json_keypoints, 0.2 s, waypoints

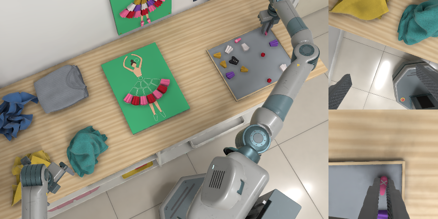R 320 -904 826, -1 0 -100, -61 -79 0, 14. L 561 322 1104, 0 0 -100, 0 -100 0, 128. Base. Camera 118 228 2479, 21 -27 -94, -81 -59 -1
{"right": {"points": [320.4, -904.7, 946.4, 330.0, -891.1, 826.4, 309.5, -917.9, 826.4]}, "left": {"points": [560.9, 321.8, 1224.1, 560.7, 247.9, 1104.0, 560.6, 395.9, 1104.2]}, "base": [0.0, 0.0, 0.000]}

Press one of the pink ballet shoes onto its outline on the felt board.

{"right": {"points": [322.7, -894.2, 980.3, 330.8, -882.4, 860.3, 313.3, -905.4, 860.3]}, "left": {"points": [560.5, 322.2, 1224.2, 560.5, 248.2, 1104.3, 560.3, 396.2, 1104.2]}}
